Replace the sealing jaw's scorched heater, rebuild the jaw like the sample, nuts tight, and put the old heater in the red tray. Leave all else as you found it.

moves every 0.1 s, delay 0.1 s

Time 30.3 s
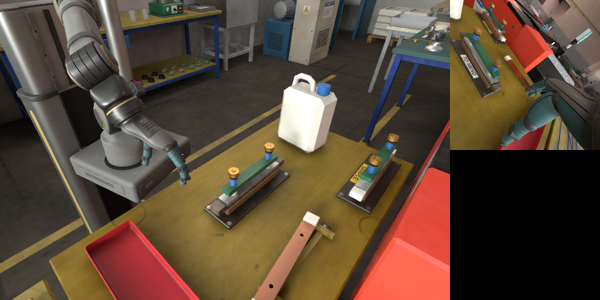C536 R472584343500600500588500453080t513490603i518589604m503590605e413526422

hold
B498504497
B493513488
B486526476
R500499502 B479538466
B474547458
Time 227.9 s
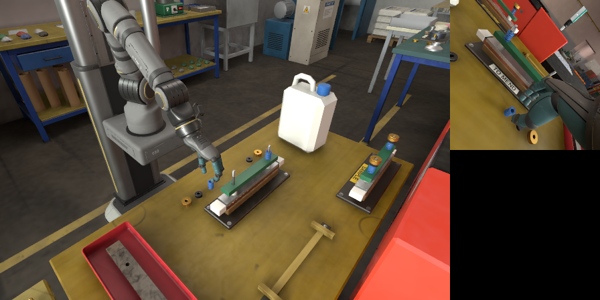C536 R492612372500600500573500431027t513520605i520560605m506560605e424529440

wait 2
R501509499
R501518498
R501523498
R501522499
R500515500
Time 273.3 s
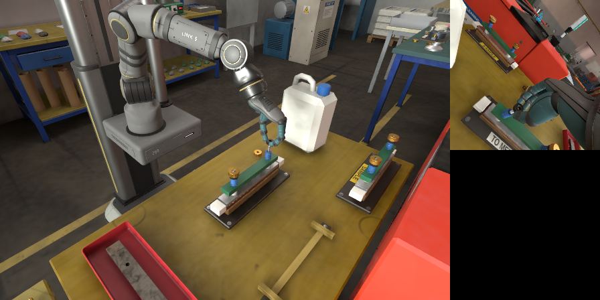C536 R530591380500600500572500431012t513526604i520551606m505549605e440533432

hold
R499502499
R499504499
R499506499
R500506500
R500507500
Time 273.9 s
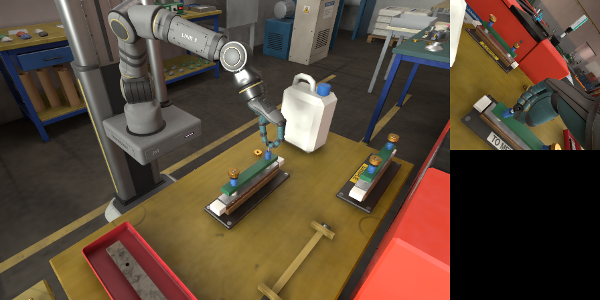C536 R530592380500600500572500431012t513526604i520551606m505549605e440533432

R500507500
R499507500
R499507499
R499507499
R500507499
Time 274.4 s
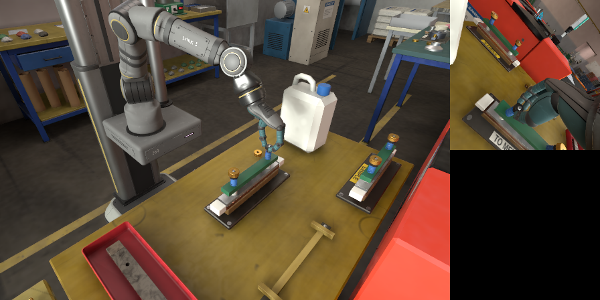C536 R530596380500600500572500431012t513526604i520551606m505549605e440534431

R500507500
R500506500
hold
hold
Rt502514496i499489496
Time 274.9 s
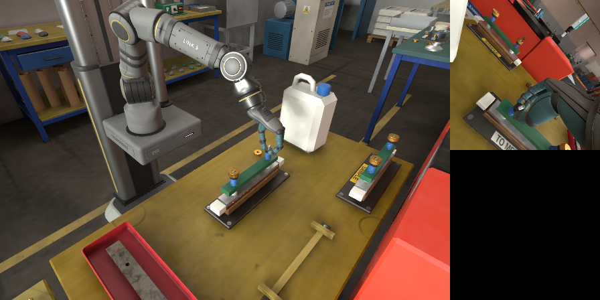C536 R530598380500600500572500431012t512526604i520551606m505549605e441534431

R500500499t502515495i498489496m500496499
Rt502516495i498488496
hold
Ri498489496m500496498
hold
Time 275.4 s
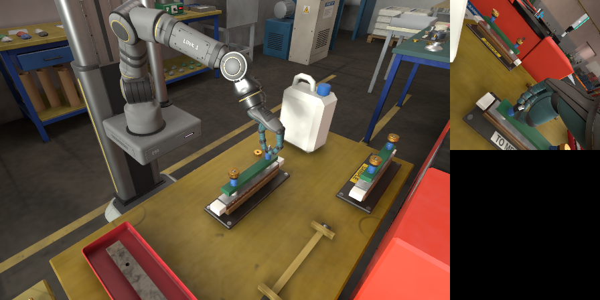C536 R530598380500600500572500431011t512526604i521551606m505549605e441534431

hold
Rt502512496i498492497m500497499
R500501500t501504499i499497499m500499500
Rt500499500i500501500m500501500
Rt500499500i500501500m500501500
Rt500499500i500502500m500502500
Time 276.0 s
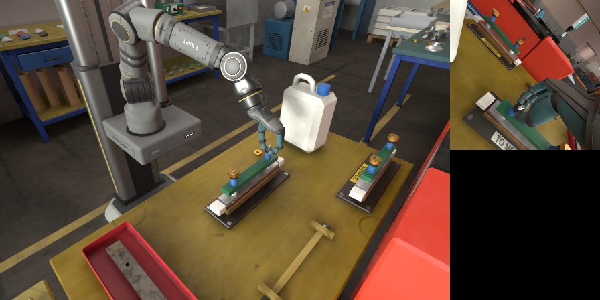C536 R530598380500600500572500431013t512525604i520552606m505550605e441534431

R499500500t500498500i500503500m500503500
R499498500t500495500i500507500m500508500
R500495499t501489500i500512499m500513500
R500485499t501491500
R500476501t501495500i500506499
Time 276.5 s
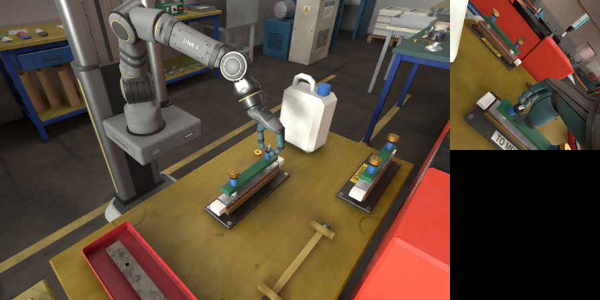C536 R530597380500600500572500431026t512519604i520559606m505558605e440534431

R499472507
R498477517
R497491535
R496507552
R495523560
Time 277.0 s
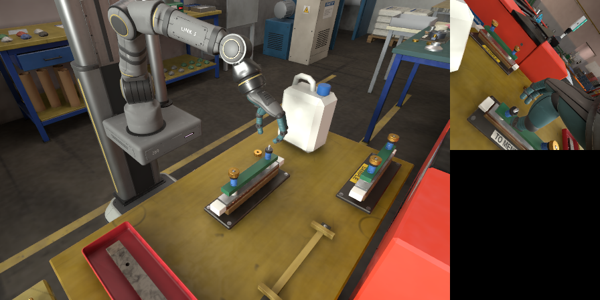C536 R529589385500600500572500431037t512514604i520565605m505564605e439531436

R495536558500500500500
R495547545
R497552533
R498545519
R499533509
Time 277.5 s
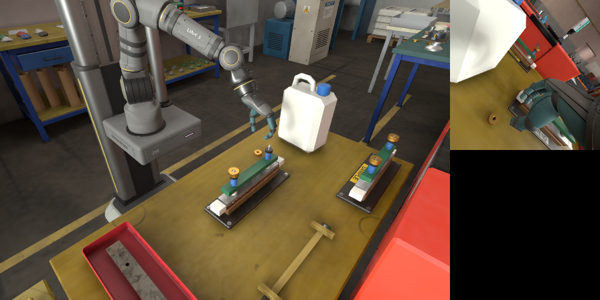C536 R527604407500600500572500431037t512514604i520565605m505564605e438527447

R500518502
R500509500
hold
hold
hold
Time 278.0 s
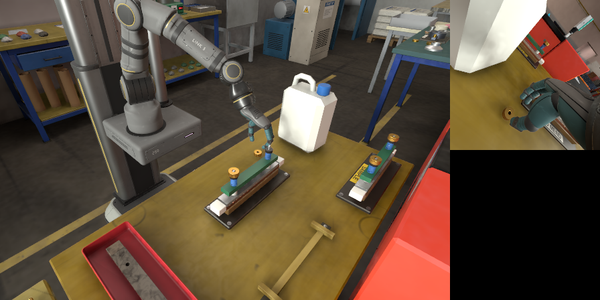C536 R527612409500600500572500431037t512514604i520565605m505564605e440528445

R500505499
R500512498
R500520498
R500525499
R500522499
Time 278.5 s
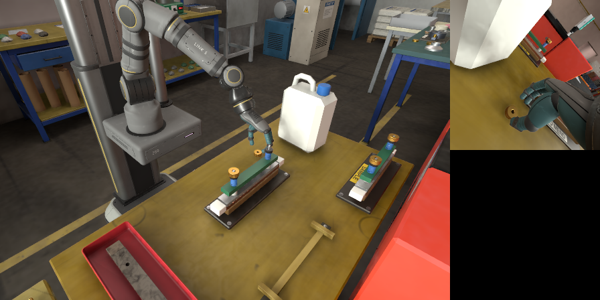C536 R527617409500600500572500431037t512514604i520565605m505564605e441529444

R500517500
R500509499
hold
R499501499
hold
hold
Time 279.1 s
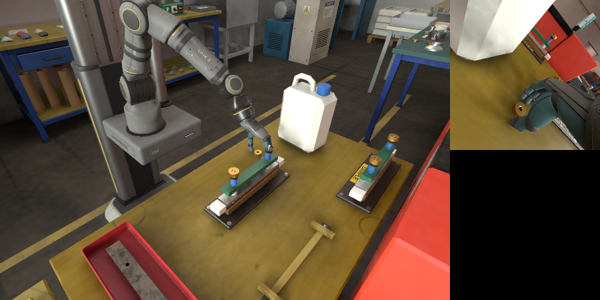C536 R527622409500600500572500431037t512514604i520565605m505565605e444531442

Rt500505500i500496500m500495500
hold
Ri500496500
Rt500505500i500496500m500495500
Rt500505500i500496500m500495500
Rt500505500
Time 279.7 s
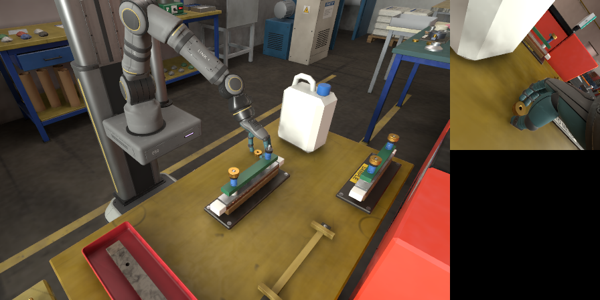C536 R527622409500600500572500431029t513517605i520559605m505558605e444531442

Rt500506499i500496500m500495500
Rt500506499i500496500m500495500
Rm500495500
Rt500505500i500496500m500495500
Rt500500501i499496500m500501500
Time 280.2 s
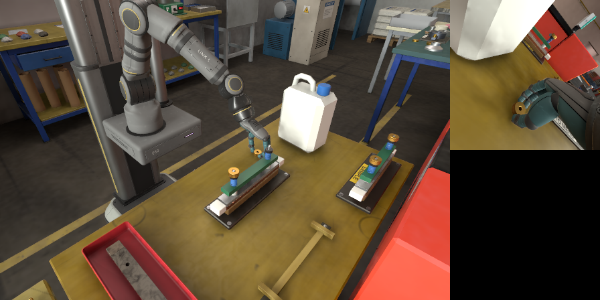C536 R527622409500600500572500431021t513520604i521554605m505552605e444531442

Rt500501500i499501500m500499500
Rt501508498i499499499m500497498
Rt501514496i499496498m500493497
Rt501517495i499492498m500492496
Ri499493498
R500495499t501516496i499493498m499492497
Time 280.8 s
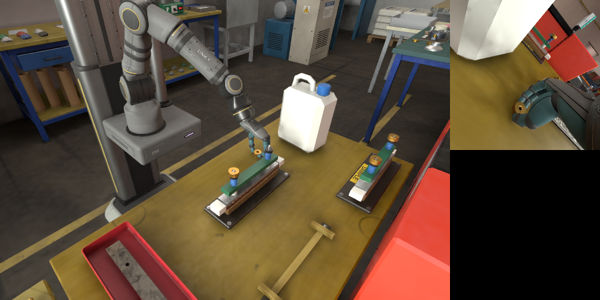C536 R527622409500600500572500431018t513521604i520554605m506551605e444531442

R500485499500499500500
R501469493500496500500
R501453485500493500500i499493498e480494502
R502444474500490500500e480496496
R503443464500489500500e483500487
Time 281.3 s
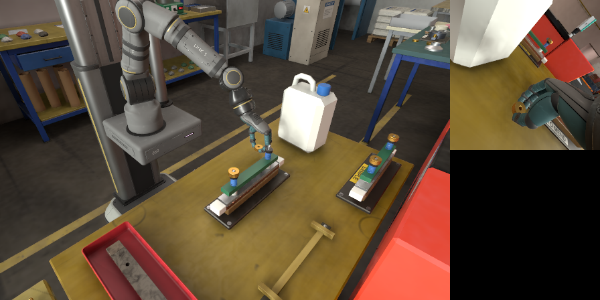C536 R528614407500600500575500434017t513522604i520553605m505551605e441529443

R504446456500488500500e488505477
R504452449500488500500e492511468
R503461449500489500500e496515464
R503473453500491500500
R502487465500493500500
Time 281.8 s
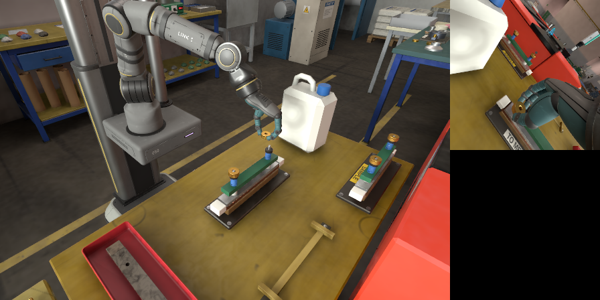C536 R529592389500600500584500446017t513522604i520553605m505551605e436532433

R501501479
R500507490499498499500
R500506497
R500503499
R500501500500500500500
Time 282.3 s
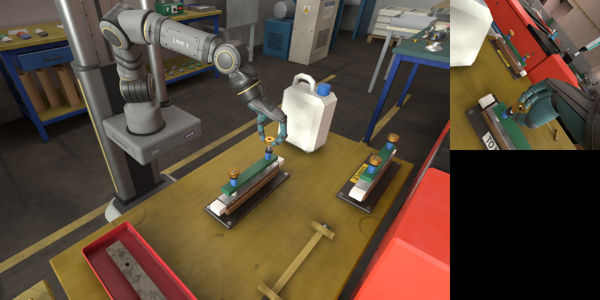C536 R530591380500600500588500452017t513522604i520553605m505551605e436536426

hold
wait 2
R500501500
R500503499t500515496
R500504499
R500505499
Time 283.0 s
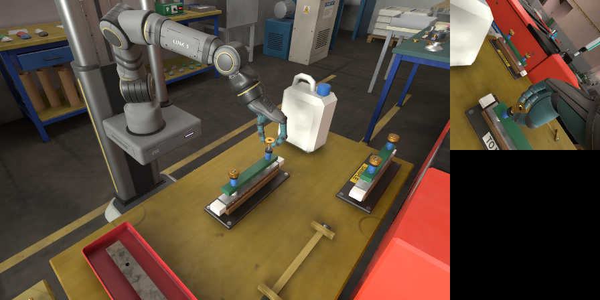C536 R530592380500600500588500452017t513522604i520553605m505551605e436536426

R500505500
R500505500
R500505500
R500504500
R500503500
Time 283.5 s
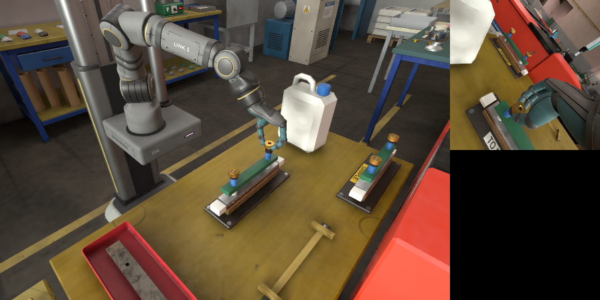C536 R530594380500600500588500452017t512522604i520553605m505551605e436536426

hold
hold
R511500498500499500500t500511497i499494499m500494498
R522500496500498500500t500504499i500498499m500498499
R526500496500497500500t500501500i500501500m500501500
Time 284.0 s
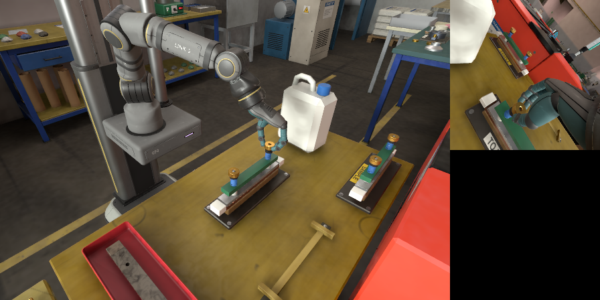C536 R531595380500600500588500452019t512519605i520551605m505549605e437536425

R524501496500496500500t502505499i501505501m500505501
R519501494499496500500t502512499i500505501m500505501
R514501490499496500500t499513499i500505500m500504500
R508501486t495507499i500507500m500508500
R502501485500497499500t493496499i500511500m500514500
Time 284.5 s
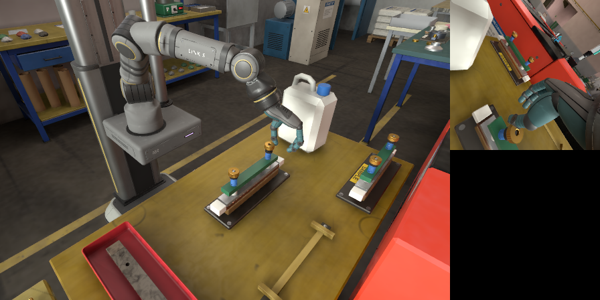C536 R540595379499600500590501457026t517517605i520556605m505554605e444542421

R496500487500496499500t494488499i500513500m500515500
R491500491500496499500t496486499i500510500
R488500495500496500500t496485500
R486500501500496500500t498484500
R488500506500496500500t501484500
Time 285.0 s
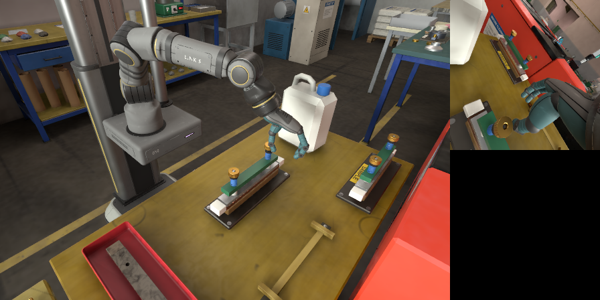C536 R538595374500600500592500461046t508511604i520570605m505570605e443544418

R490500509500497500500t503490500
R495499511500497500500t504495500
R499500511500497500500t503504501
R503500511500497500500t502509501
R507500509500497500500
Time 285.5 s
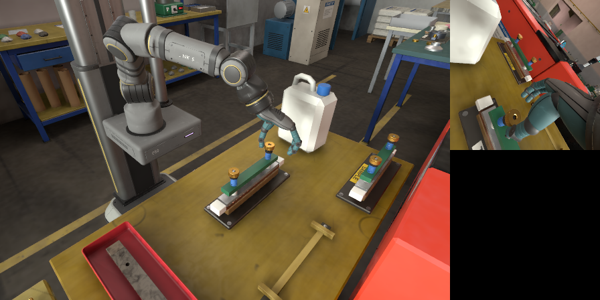C536 R535595378500600499594500466057t512500604i520570605m505570605e439542419

R510499507500496500500t502508500
R512500503500496500500t502509500
R513500498500496500500t502512500
R513500493500497500500t499513500
R508500488500497500500t496513500
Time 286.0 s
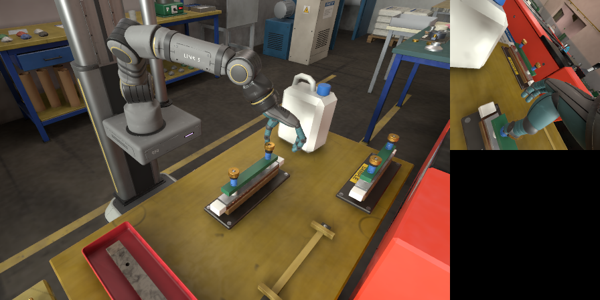C536 R539595381500600500596500471055t518503604i520570605m505570605e441543418

R503500485500497500500t493511500
R495500485500496500500t491506500
R491501489500496500500t491500500
R488501494500496500500t493496500
R487501499500496500500t496493500
